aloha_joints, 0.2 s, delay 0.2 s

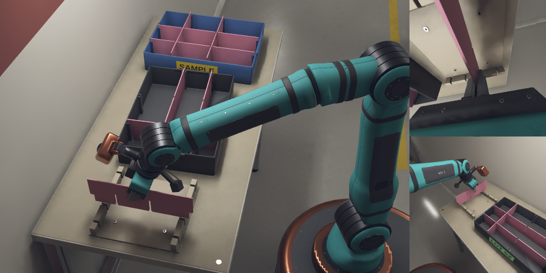R joints -25 2 106 -12 52 31, 695 251 93, 38 0 -92, 1 100 0, 2. Camera 315 1070 1155, 16 -70 -69, -97 -23 0
[-0.429, 0.034, 1.848, -0.206, 0.910, 0.534, 0.02]

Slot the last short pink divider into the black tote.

[-0.387, 0.005, 1.738, -0.304, 1.135, 0.891, 0.00]
